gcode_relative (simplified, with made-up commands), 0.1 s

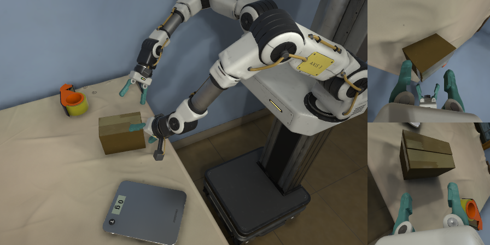R 520 -249 121, 62 42 -66, 77 -17 62, 72. L 547 -66 122, 47 -59 -66, 62 -31 72, 65. Camera 675 508 784, -30 -62 -73, -90 43 0

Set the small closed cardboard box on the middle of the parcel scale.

T1 G91 G1 X10.0 Y5.9 Z-16.1
T2 G91 G1 X11.6 Y-4.9 Z-15.3 A-1.3 B0.6 C1.6 S65.0
